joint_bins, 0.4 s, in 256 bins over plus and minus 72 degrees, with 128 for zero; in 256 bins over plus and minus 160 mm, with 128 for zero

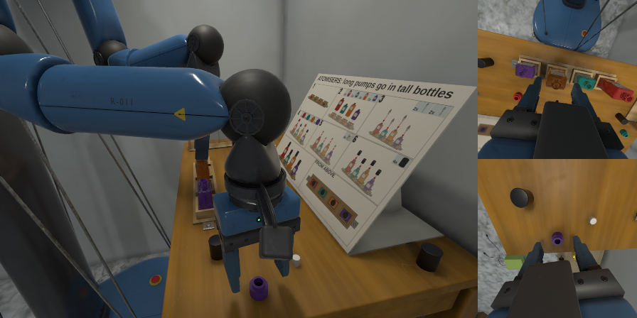R joints 22 -2 88 0 -86 -119, 394 -340 46, 0 0 -100, 99 12 0, 61. L joints -42 5 94 7 -105 -135, 333 -43 125, -16 0 -99, -3 100 0, 61. Torso joints 783. Base. Camera 341 -562 315, 14 91 -40, 98 -18 -5

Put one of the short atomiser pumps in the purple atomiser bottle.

128 128 128 128 128 128 165 140 118 153 132 118 167 165 128 128 128 128
